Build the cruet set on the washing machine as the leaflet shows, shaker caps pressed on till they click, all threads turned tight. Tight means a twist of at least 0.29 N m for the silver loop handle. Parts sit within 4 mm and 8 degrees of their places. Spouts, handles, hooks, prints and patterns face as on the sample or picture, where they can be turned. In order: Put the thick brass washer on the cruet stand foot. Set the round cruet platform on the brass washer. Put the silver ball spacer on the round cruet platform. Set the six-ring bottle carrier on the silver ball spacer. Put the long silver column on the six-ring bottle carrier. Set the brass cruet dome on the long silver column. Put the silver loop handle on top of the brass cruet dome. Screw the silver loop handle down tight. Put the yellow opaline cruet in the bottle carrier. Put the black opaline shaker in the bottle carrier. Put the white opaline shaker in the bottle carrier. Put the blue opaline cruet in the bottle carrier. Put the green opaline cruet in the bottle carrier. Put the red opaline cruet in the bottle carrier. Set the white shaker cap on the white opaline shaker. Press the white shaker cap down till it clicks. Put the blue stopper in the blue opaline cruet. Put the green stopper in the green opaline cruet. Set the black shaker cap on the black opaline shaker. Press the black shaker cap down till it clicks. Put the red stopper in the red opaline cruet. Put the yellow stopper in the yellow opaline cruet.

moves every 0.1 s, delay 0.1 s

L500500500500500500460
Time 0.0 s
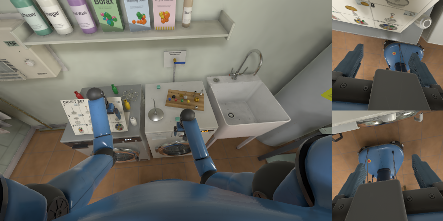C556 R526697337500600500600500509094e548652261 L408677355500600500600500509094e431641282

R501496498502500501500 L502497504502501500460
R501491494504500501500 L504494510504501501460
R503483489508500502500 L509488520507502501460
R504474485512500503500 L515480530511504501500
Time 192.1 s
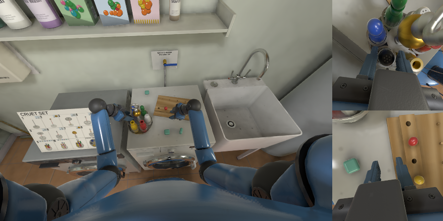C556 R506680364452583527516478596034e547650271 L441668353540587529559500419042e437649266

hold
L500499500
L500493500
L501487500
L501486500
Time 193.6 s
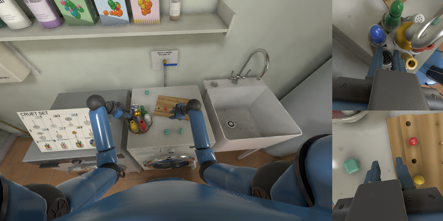C556 R506680364452583527516478596034e547650271 L441662354540587529559500419014e436648268

hold
hold
L500501499
L501505500
L501509500
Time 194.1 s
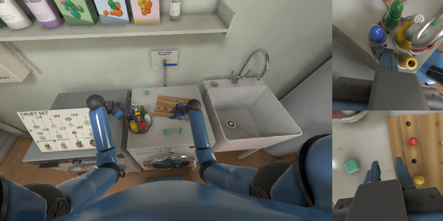C556 R506680364452583527516478596034e547650271 L441662354540587529559500419000e436648268

L501511501
L502514501
L502518501
L502520502
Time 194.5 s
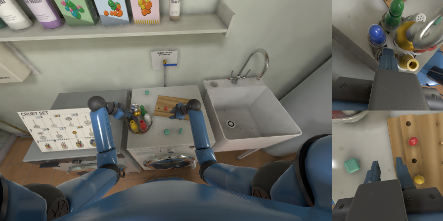C555 R506680365452583528516477596034e547650272 L441664355540587530559501419000e436648268

L503521502
L502520502
L501514501
L501506500
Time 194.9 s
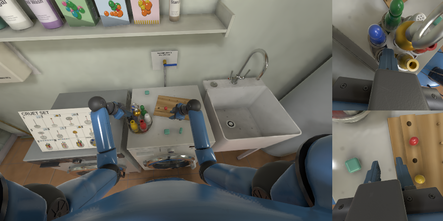C555 R506680365452583528516477596034e547650273 L441664356539587531559502419000e436649269

L500500500
L499495499
L500494499
hold
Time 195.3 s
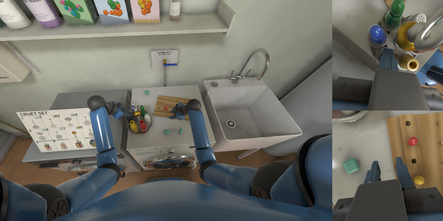C556 R506680364452583527516478596034e548650271 L442663353540587529559500419000e437648267

hold
hold
R498502506498502500513 L498496499
R496503512497504500500 L496492498
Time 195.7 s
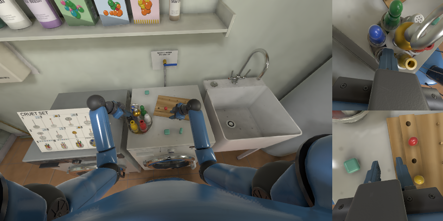C556 R506680364452583528516478596034e547650272 L442662354539587529559500419000e436648268

R494504521494506499500 L495488497
R492505528492507498500 L495485496
R489503533491509498500 L495487497
R488501534490511498500 L497492499
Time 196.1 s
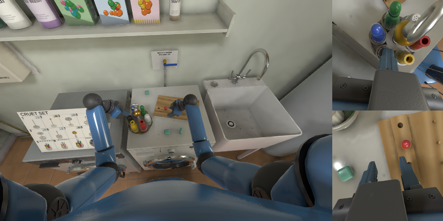C556 R503682373455586524524486596047e545647282 L440658352540587529559500419000e435648270

R489499529491510498500 L499497499
R490497523493508498500 L500499499
R493497516495506498500
R496497509497504499500
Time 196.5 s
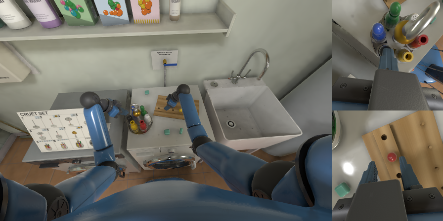C556 R498682385461590518537498593047e540638297 L439655352539587529559500419000e435647270

R498498504
hold
L500500500
hold
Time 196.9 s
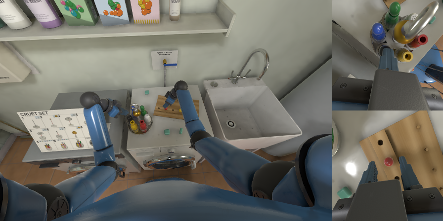C556 R497681388463591517541500591047e538636301 L439655352540587529559500419000e435647270

hold
R500505500
R499511500500500499500
R499517500
R498520500
